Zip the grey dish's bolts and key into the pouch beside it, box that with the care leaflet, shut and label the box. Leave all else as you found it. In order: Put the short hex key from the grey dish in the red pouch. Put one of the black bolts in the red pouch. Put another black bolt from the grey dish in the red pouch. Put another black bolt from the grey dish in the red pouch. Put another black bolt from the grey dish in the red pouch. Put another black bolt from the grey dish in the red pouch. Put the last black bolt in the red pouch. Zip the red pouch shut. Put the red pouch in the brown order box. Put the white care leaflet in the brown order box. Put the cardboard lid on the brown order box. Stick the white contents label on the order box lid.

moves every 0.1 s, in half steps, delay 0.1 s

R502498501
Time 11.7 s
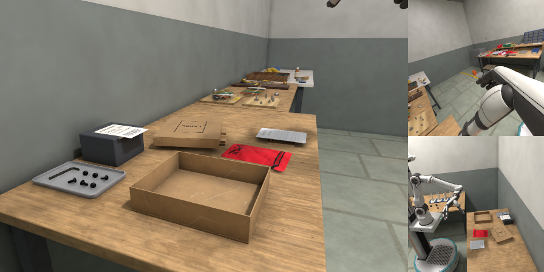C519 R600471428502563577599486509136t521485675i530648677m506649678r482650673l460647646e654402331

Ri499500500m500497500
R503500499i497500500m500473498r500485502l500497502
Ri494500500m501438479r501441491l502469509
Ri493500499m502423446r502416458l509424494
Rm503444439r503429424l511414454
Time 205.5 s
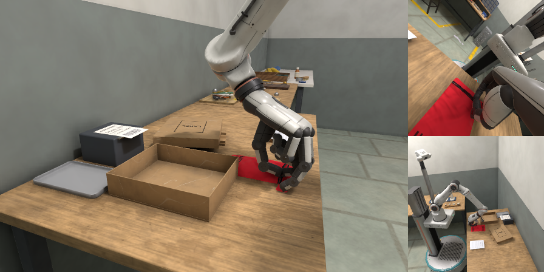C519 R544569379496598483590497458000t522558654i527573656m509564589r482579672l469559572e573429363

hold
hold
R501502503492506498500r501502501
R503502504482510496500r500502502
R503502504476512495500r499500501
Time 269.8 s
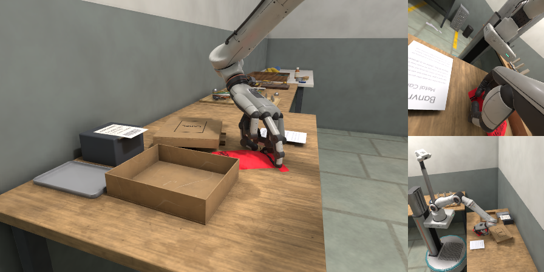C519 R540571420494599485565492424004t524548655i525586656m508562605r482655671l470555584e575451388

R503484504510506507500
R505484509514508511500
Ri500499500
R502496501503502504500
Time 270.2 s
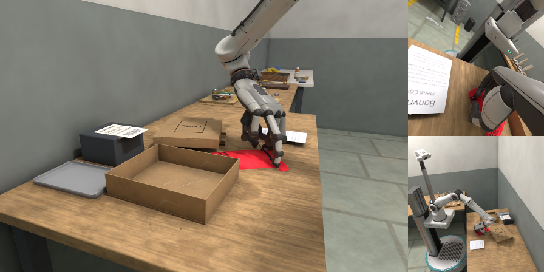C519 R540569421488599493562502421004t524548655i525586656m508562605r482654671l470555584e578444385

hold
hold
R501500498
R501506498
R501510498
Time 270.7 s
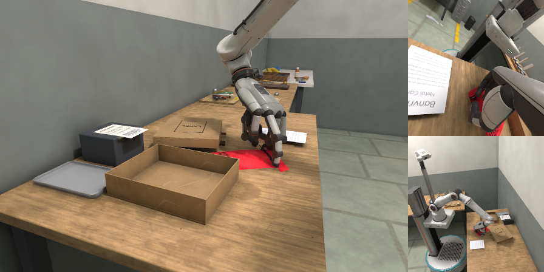C519 R540569421488599493561502421004t524548655i525586657m508562605r482654671l470555584e579444386

R499514497
R499514497
R501514498r500497501
Rr500495502
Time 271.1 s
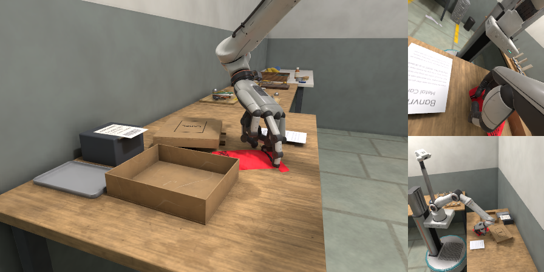C519 R540570421488599491561500421004t524548655i525586657m508562605r482656670l470555584e578446387

R502512496r500493503
R500514496r500492504
Rr501492504
Rr501491504
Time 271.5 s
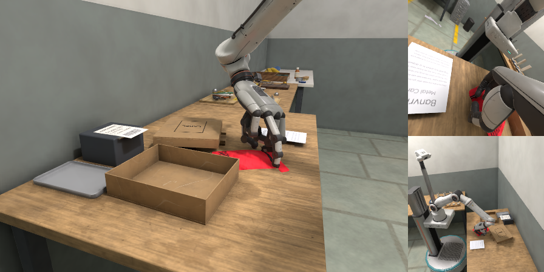C519 R540570421489599489562498421004t524548655i525586657m508562605r482655671l470555584e578447387

Rr501491504
Rr501491503
Rr500501500
Rr500507498
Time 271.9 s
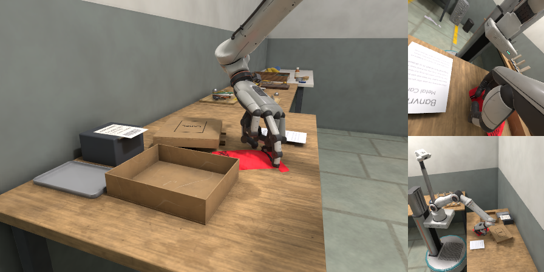C519 R540570421489599488562497421004t524548655i525586657m508562605r482654673l470555584e578447387

Rr499512496
Rr499513495
R501508498r500506497
Rr500497501
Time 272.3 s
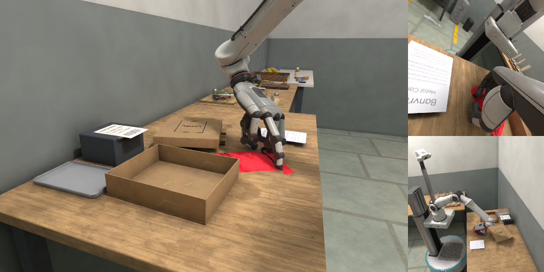C519 R540571421489599489561499421005t524548655i525586657m508562605r480668667l470555584e578447387

Rr501493503
Rr501492504
hold
hold
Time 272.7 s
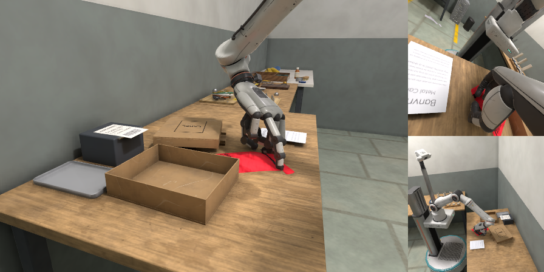C519 R540571421489599490561499421005t524548655i525586657m508562605r480668667l470555584e578446387

hold
R499510497
R500512496510500503500
R501512494r502488505
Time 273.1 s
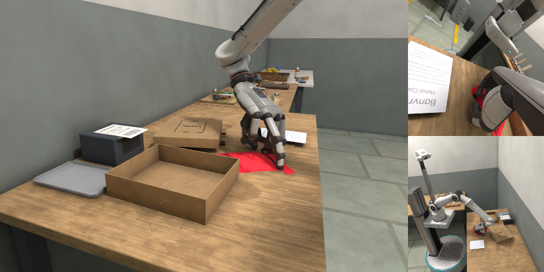C519 R540571421489599490562499421005t524548655i525586657m508562605r480667667l470555584e578446387

R501514494510502503500r502483506
Rr502483506
R499516497512502503500r502483506
Rr502485506
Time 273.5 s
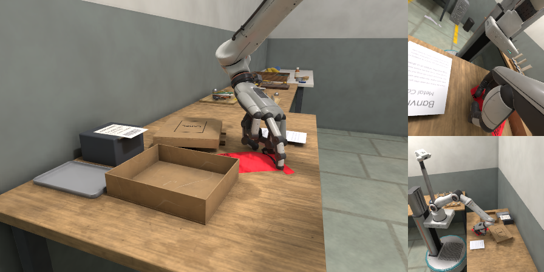C519 R540571420489599489562499421004t524548655i525586657m508562605r481664668l470555584e578446387

Rr502486506
Rr502487505
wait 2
R498508499r503488505
R498502499r503489505
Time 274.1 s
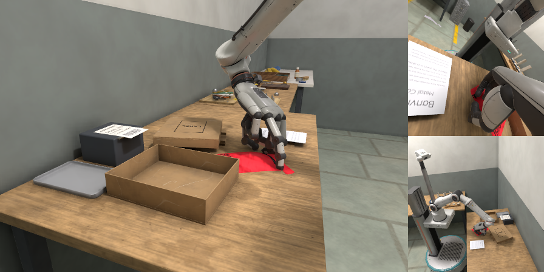C519 R540571420489599489561498421004t524548655i525586657m508562605r481664668l470555584e578446387

R498496499
R498492499r502489505
R498492499r500494503
R499494497r499500500
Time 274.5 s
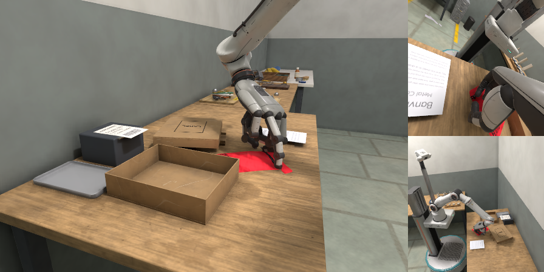C519 R540569420488599493561501421004t524548655i525586657m508562605r483658672l470555584e578443385

R501496498r498502499
Rr499503498
Rr499503498
hold
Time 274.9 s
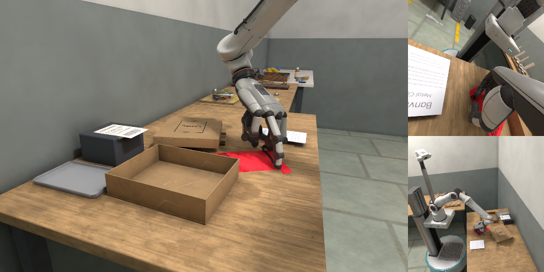C519 R540569420487599495561503421004t524548655i525586657m508562605r481661670l470555584e579442384

hold
R501470498500502500500r501444500
R501446498500506500500r504399462
R501454498499518497500r504409428
